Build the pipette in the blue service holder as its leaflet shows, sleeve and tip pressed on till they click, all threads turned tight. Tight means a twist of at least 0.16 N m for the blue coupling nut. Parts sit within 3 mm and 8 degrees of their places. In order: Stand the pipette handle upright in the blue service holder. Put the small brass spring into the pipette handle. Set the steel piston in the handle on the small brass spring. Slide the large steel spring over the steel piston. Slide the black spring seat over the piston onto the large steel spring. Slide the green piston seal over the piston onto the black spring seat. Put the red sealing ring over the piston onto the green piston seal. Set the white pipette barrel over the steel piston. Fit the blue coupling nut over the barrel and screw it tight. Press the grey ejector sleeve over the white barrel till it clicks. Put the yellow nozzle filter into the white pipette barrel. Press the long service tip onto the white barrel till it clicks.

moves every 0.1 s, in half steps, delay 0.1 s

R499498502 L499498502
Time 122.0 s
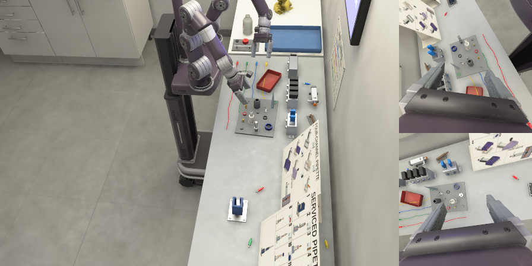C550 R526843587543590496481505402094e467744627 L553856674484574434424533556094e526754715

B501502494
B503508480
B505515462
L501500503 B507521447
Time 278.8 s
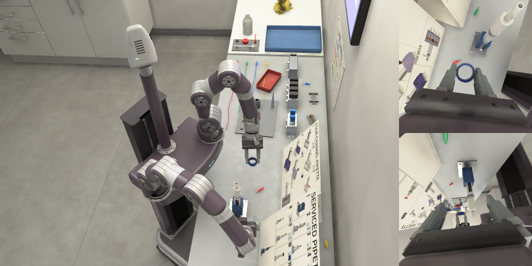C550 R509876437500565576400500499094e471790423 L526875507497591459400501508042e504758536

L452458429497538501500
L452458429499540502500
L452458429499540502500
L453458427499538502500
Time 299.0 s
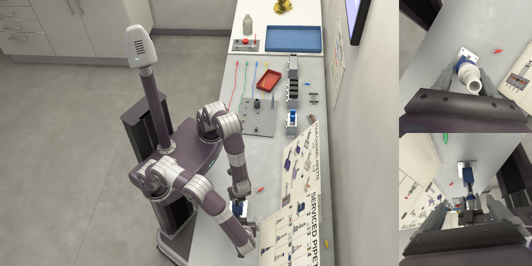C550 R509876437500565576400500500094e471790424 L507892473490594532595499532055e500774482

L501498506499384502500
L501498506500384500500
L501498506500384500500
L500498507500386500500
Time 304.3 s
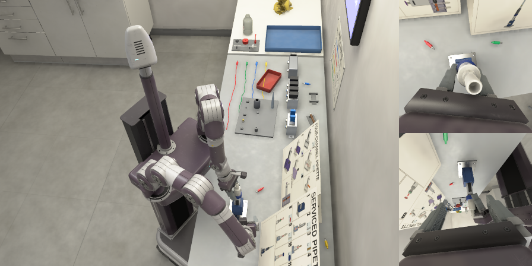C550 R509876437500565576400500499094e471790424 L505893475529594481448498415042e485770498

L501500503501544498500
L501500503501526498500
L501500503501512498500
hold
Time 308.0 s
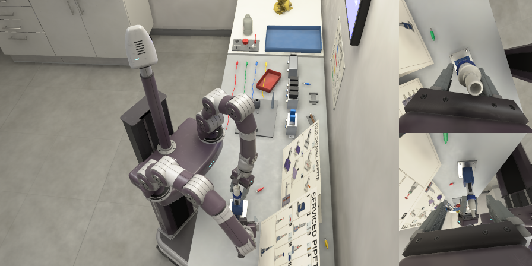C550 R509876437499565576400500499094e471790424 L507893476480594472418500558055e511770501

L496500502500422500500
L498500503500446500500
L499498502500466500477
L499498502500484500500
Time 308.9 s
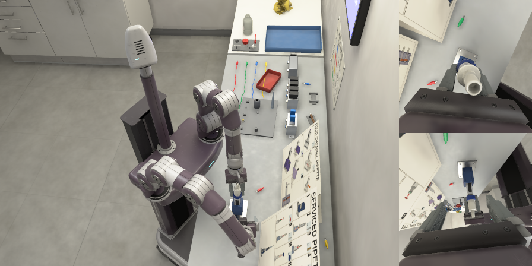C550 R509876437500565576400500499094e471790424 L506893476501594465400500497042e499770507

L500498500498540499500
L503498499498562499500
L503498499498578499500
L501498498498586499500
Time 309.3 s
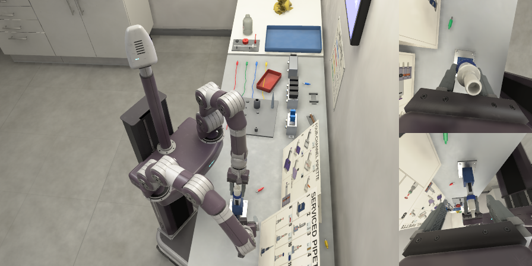C550 R509876437500565576400500500094e471790424 L507893476490594467404500529042e504770505

L501498498498588499500
L501498498498588499500
L499498497498588499500
L499498497498588499500
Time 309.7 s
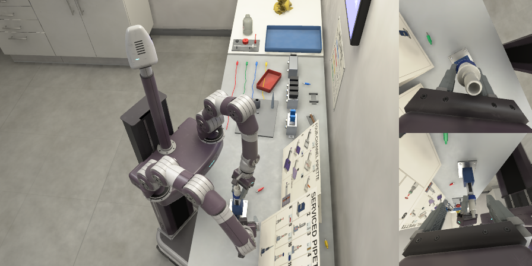C550 R509876437500565576400500500094e471790424 L508893476473594479440500580042e514770499

L499498497498586499500
L499498497497588501500
L499498497497586501500
L497498498498588499500
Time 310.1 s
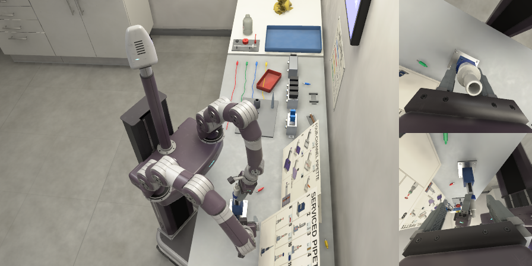C550 R509876437500565576400500499094e471790424 L508893475466594499498500600042e515772493

L497498498498588499500
L497498498498588499500
L498498499500586500500
L497498498500586500500
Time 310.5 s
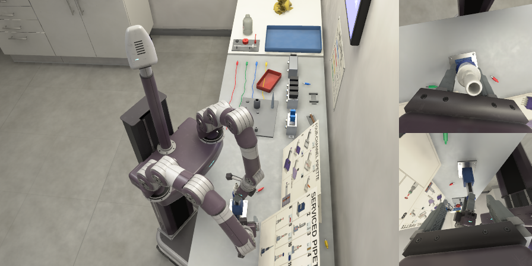C550 R509876437500565576400500499094e471790424 L508893474473594519557500582042e511774487

L497498498500586500500
L497498501498574499500
L497498501497558501500
L499498502498538499500
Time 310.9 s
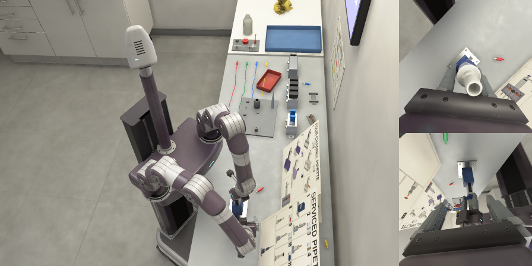C550 R508876437500565576400500499094e471790424 L507893474487594531592500538042e504775482

L499498502500524500500
hold
hold
L499498502500514500500
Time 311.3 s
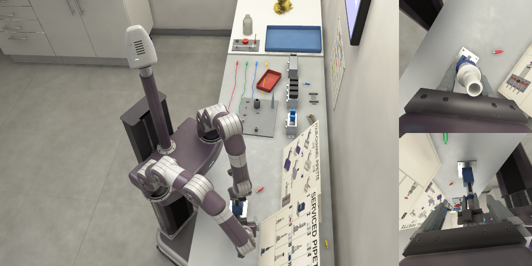C550 R509876437500565576400500499094e471790424 L507893473492594532597500524042e501775481

L499498502500530500500
L499498502498536499500
L499498502498536499500
L499498502500536500500
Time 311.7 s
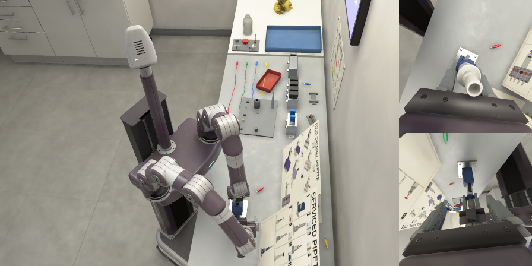C550 R508876437500565576400500499094e471790424 L507893473498594533600500505042e499775481

L499498502500536500500
L499498502498536499500
L499498502499536497500
L498498503501536498500
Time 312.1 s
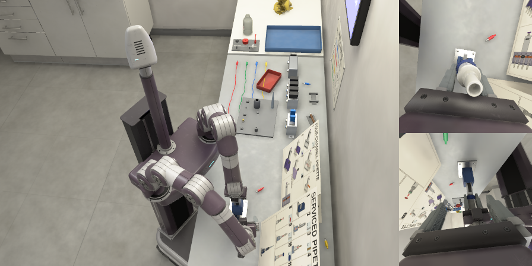C550 R509876437500565576400500499094e471790424 L506893473507594532598500479042e495774480

L498498503500536500500
L499498502500536500500
L499498502500536500500
L498498503500536500500
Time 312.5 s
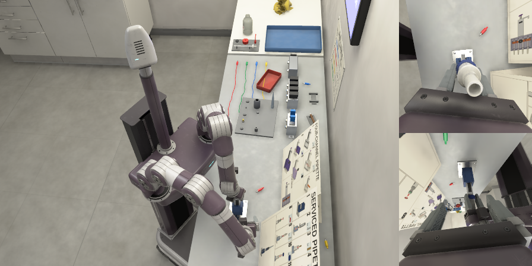C550 R509876437500565576400500499094e471790424 L506893473516594529589500454042e492774480

L498498503498536499500
L499498504500536500500
L499498504500536500500
L498498503501536498500
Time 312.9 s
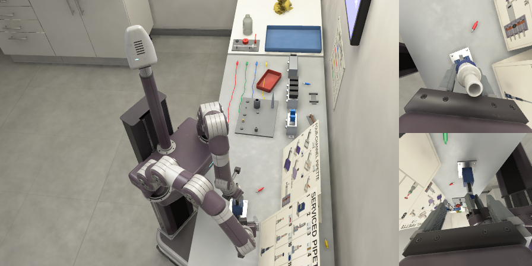C550 R508876437500565576400500499094e471790424 L505893474522594524574500432042e489773481

L498498503499536497500
L501498503500536500500
L501498503500536500500
L499498504500536500500
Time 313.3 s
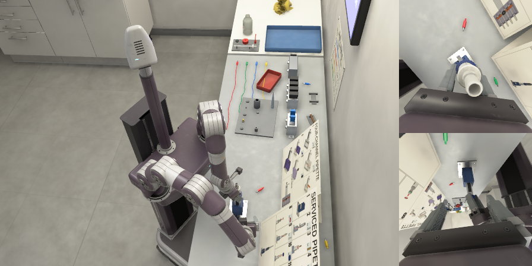C550 R508876437500565576400500499094e471790424 L505893474528594517554500416042e486772482

L499498504499536497500
L499498504501536498500e492498504
L499498504500536500500
L501498503500536500500
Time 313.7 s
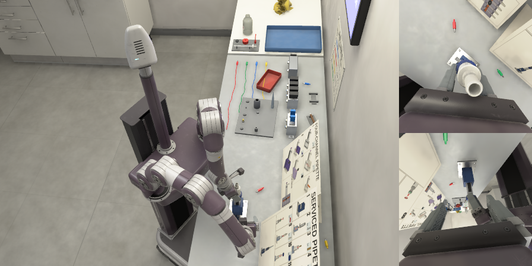C550 R509876437500565576400500499094e471790424 L505893474532594510530500405042e485771484

L501498503498536499500
L501498503499536497500
L501498503501538498500
L501500503500498500500
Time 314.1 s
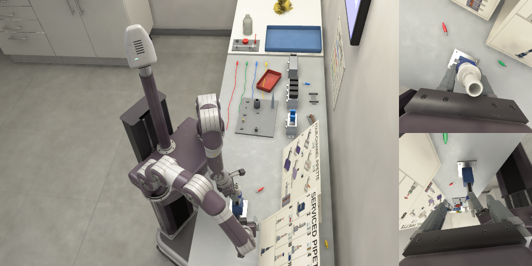C550 R508876437500565576400500499094e471790423 L505893475534594501505499400042e484771487

hold
hold
L499498502
hold
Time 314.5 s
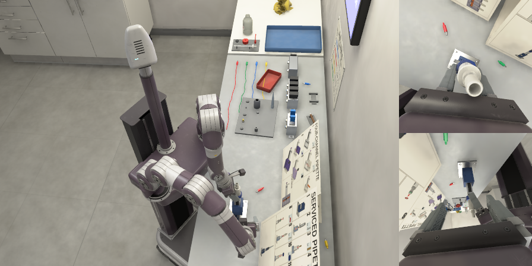C550 R509876437500565576400500499094e471790423 L505893474534594502509499400042e484771486

hold
L501500503500504500500
L499500502500508500500
L499500502500508500500
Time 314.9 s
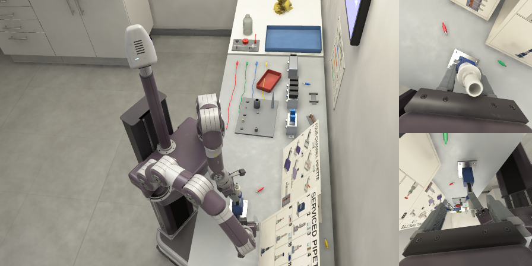C550 R509876437500565576400500499094e471790424 L505893474533594501507499400042e484771487

L499500502500506500500
L501498503500504500500
hold
hold
